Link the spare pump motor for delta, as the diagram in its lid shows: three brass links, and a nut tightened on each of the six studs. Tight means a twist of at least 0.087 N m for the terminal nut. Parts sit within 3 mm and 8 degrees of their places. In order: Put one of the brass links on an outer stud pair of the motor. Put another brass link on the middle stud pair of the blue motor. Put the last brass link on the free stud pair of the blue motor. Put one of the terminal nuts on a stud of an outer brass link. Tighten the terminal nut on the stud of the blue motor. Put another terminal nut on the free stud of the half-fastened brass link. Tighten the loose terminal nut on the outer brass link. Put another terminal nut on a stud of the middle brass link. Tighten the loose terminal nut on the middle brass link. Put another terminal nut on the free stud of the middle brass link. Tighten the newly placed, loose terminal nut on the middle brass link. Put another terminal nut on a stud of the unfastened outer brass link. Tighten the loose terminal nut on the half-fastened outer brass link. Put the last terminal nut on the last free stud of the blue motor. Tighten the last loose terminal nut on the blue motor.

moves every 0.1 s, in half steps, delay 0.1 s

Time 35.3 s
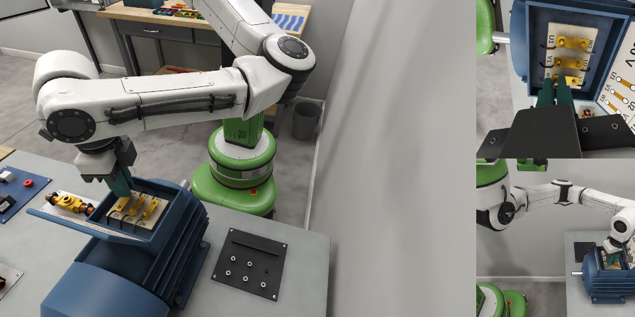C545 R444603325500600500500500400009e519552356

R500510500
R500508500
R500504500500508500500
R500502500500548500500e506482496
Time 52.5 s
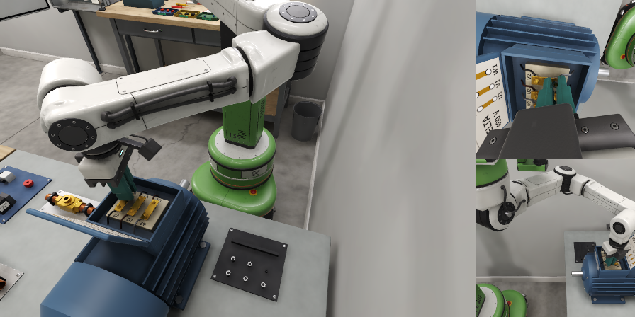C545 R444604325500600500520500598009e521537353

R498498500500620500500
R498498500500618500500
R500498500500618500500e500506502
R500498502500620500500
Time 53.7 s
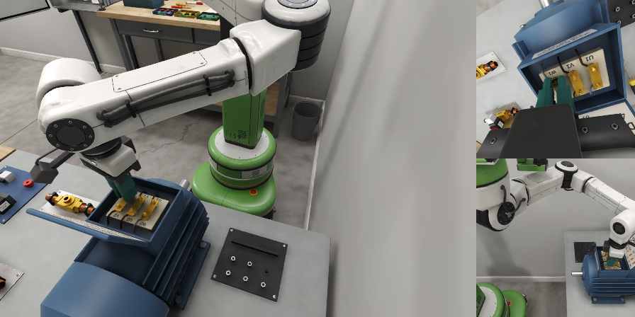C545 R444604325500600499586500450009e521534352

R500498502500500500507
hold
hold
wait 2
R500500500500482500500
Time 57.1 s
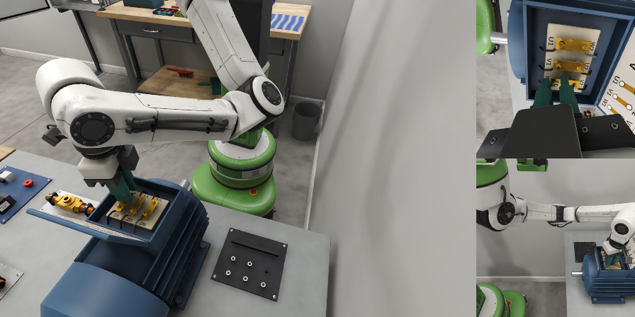C545 R444604325500600500500500400016e510576365

R500500500500500500484
hold
hold
hold
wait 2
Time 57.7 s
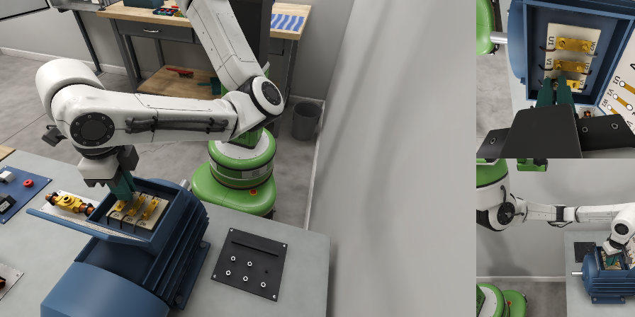C545 R444604325500600501500501400009e510576365

R500498500498520500500e518474491
R498498500498564500500e548412467
R498498500500602500500e559366452
R500500500500616500500e540386462
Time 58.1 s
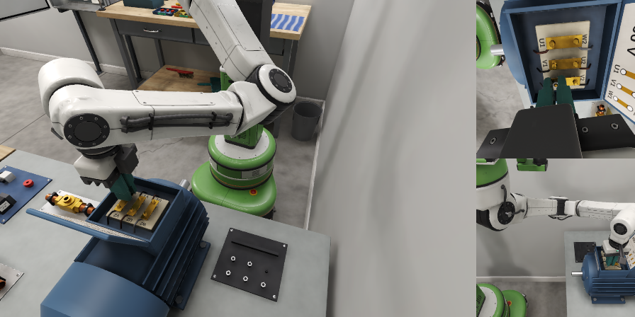C545 R444604325500600500451500413009e517561359

R502498500500618500500
R500498500500620500500e511456487
R500498500500620500500
R500498500498618500500
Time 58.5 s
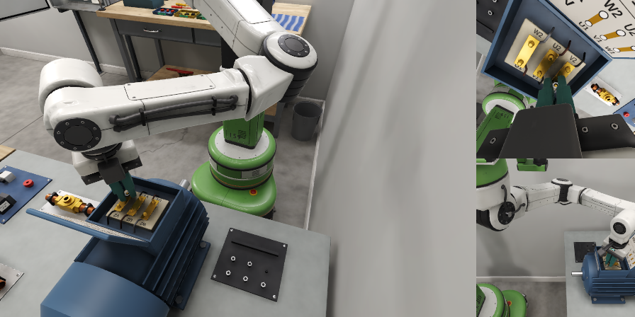C545 R444604325500600501402500482009e520549356

R500498500498618500500e503464490
R500498500500618500500
R500498500500618500500
R500498500500616500500
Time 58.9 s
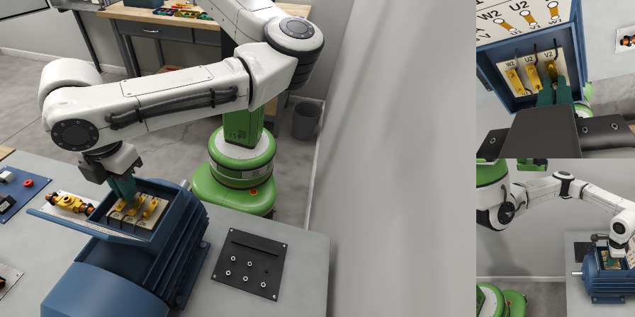C545 R444604325500600500422500563009e521543354

R500498500500616500500
R500498500500616500500
R500498500498618500500
R500498500498618500500
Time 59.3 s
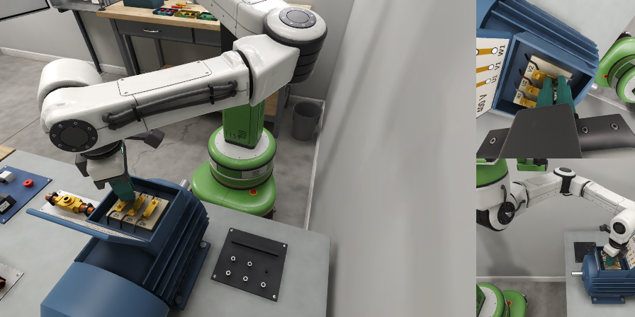C545 R444605325500600500486500599009e521540353

R500498500500618500500e500476494
R500498500500620500500
R500498500500620500500
R500498500500618500500
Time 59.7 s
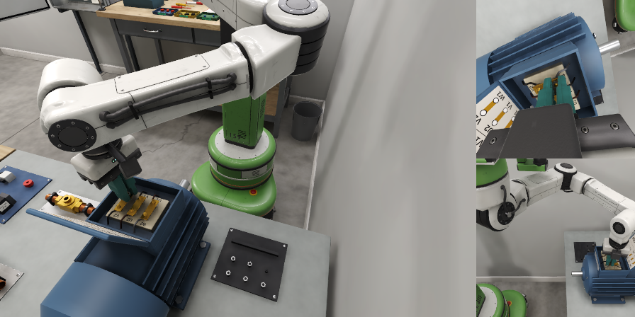C545 R444605325500600500575500567009e521535352

R500498500500618500500e500500500
R500498500500618500500
R500498500500620500500
R500498500500620500500
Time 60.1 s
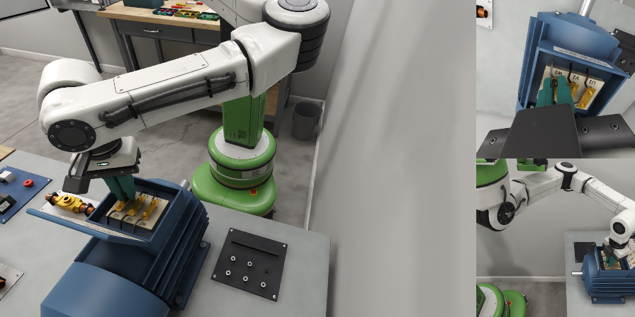C545 R444605325500600500600500496009e521534352

R500498500500604500500e500500500
R500498500500560500500
R500498500500520500500
hold
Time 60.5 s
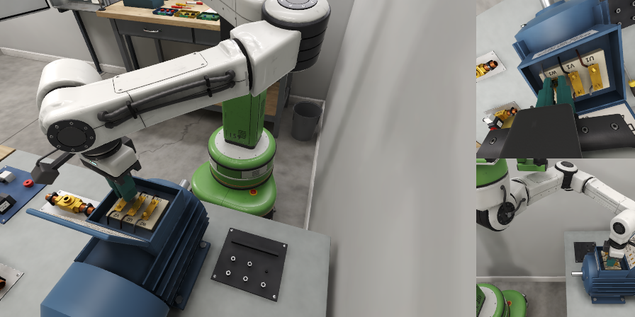C545 R444605325500600500587500450009e521534352

hold
R500498500500500500510
R500498500500500500507
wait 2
R500498502500486500500
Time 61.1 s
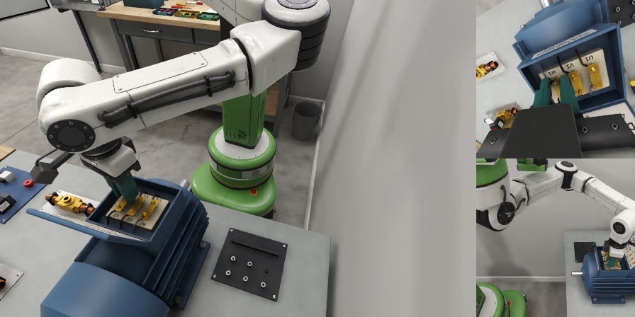C545 R444604325500600500587500450016e521534352

R500500502500442500500
R500500502500402500500
R500500500500384500500
R500500500500382500500e498520504
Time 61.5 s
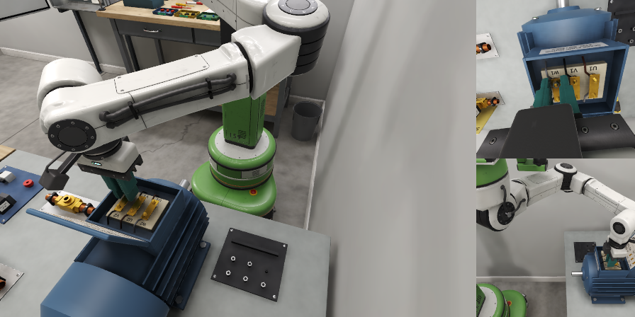C545 R444604325500600500600500497016e521539353

R500500500500382500500
R500498500500380500500
R502498502500380498500
R500500502500382498500e498524506
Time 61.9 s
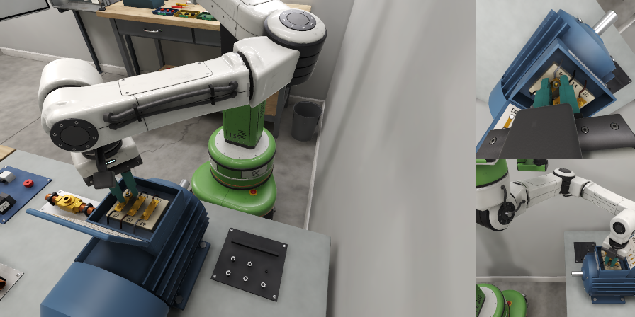C545 R444604325500600500566500575016e521544354

R500500500500382500500
R500500500500382500500
R500500500500380500500e496528508
R500498500500380500500
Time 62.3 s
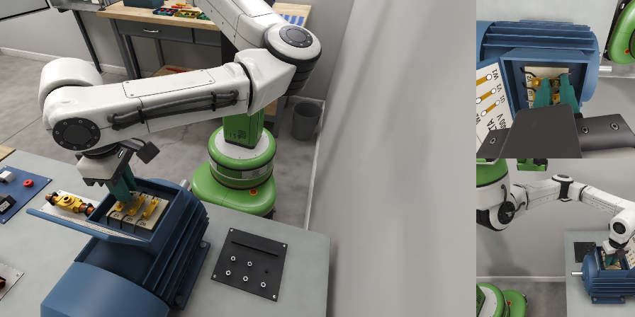C545 R444604325500600500475500597016e520550356

R500498502500382500500
R498500500500382500500
R498500500500382500500e488534509
R500500500500382498500
